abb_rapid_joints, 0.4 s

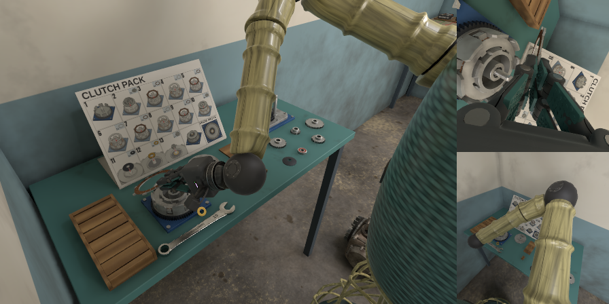R joints 113 -3 57 123 34 84 44, 620 220 120, 87 18 -45, 45 6 89, 3. Torso joints 638. Base. Camera 179 522 597, 51 -62 -60, -78 -63 -1
MoveAbsJ [113.0,-2.5,57.5,122.7,34.1,83.7,43.7], vmax, fine, tool0;
g_MoveTo 2.5;
Set_torso [638.3];
Set_base [0.0,0.0,0.0];

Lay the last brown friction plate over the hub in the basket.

MoveAbsJ [112.0,-5.4,50.4,129.1,22.2,95.3,50.9], vmax, fine, tool0;
g_MoveTo 0.0;
Set_base [0.1,0.0,0.0];
